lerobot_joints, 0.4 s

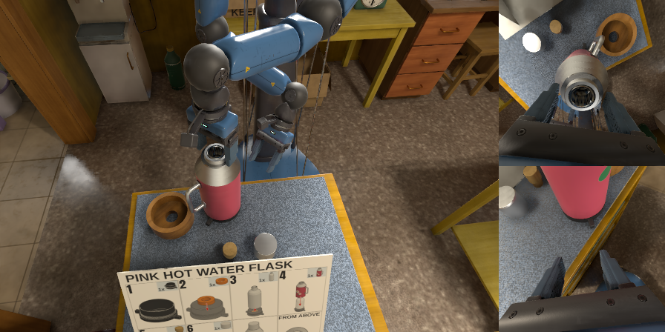R joints -44 -14 97 -37 -84 -86, 361 -129 78, 41 -42 -80, -72 -70 0, 59. L joints -51 47 55 0 -102 -168, 461 -260 279, 0 0 -100, -63 -78 0, 73. Torso joints 810. Base. Camera 873 -241 797, -57 8 -82, 11 99 2
{"right_j1.pos": -44.0, "right_j2.pos": -13.6, "right_j3.pos": 96.6, "right_j4.pos": -36.7, "right_j5.pos": -84.2, "right_j6.pos": -85.7, "right_grip.pos": 63, "left_j1.pos": -51.2, "left_j2.pos": 47.1, "left_j3.pos": 54.5, "left_j4.pos": 0.2, "left_j5.pos": -101.5, "left_j6.pos": -167.9, "left_grip.pos": 78, "t1.pos": 810.3, "forward.pos": 0.0, "left.pos": 0.0, "turn_left.pos": 0.0}

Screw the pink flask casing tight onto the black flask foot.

{"right_j1.pos": -44.0, "right_j2.pos": -13.6, "right_j3.pos": 96.6, "right_j4.pos": -36.7, "right_j5.pos": -84.2, "right_j6.pos": -85.7, "right_grip.pos": 63, "left_j1.pos": -51.2, "left_j2.pos": 47.1, "left_j3.pos": 54.5, "left_j4.pos": 0.2, "left_j5.pos": -101.5, "left_j6.pos": -164.1, "left_grip.pos": 80, "t1.pos": 810.2, "forward.pos": 0.0, "left.pos": -0.2, "turn_left.pos": 0.0}
